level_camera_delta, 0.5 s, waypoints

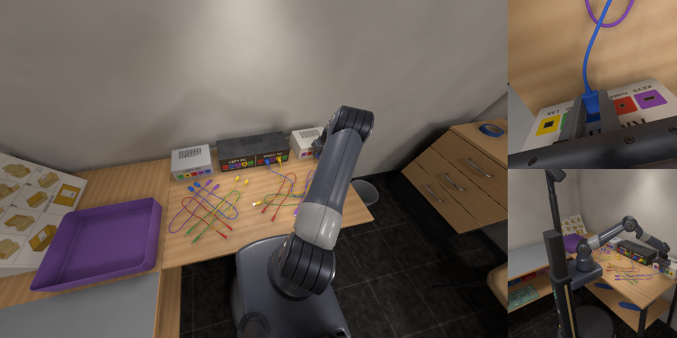R 361 718 653, -4 99 16, -98 0 -22, 19. Base. Head -12 53. Camera 770, 0 80 61, 100 0 0

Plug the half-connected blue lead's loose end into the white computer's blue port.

R498500508501500500481 B500500500
